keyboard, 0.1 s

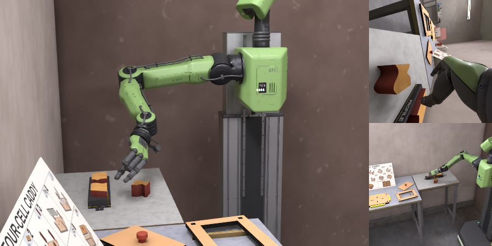R -188 400 1348, -60 68 -41, 44 -15 -89, 44, tips 15 6 124, 15 87 125, 6 43 74, -10 40 66. Base. Camera 474, 0 17 98, 100 1 0

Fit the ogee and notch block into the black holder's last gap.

> d6 f1 s4 i1 q5 x1
